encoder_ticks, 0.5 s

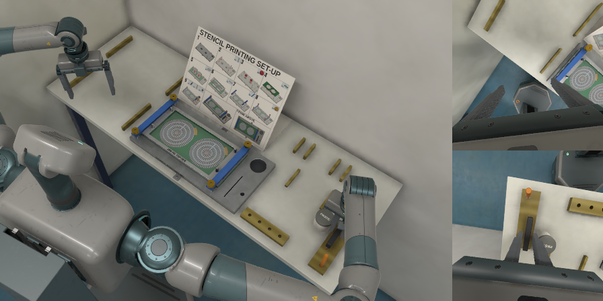R joints 101 87 -105 105 -90 86 28, 461 -593 69, 0 0 -100, 18 98 0, 26. L joints 107 62 -91 122 -76 98 -84, 483 323 209, 0 0 -100, 57 -82 0, 128. Torso joints 683. Base. Camera -203 -545 1339, 50 26 -83, 46 -89 0
3199,3034,857,3238,1021,3027,2369,26,3265,2748,1017,3436,1188,3159,1098,128,683,0,0,2048

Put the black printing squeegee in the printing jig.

3166,3031,844,3237,1009,2986,2376,26,3265,2748,1017,3437,1188,3159,1098,128,683,0,0,2048
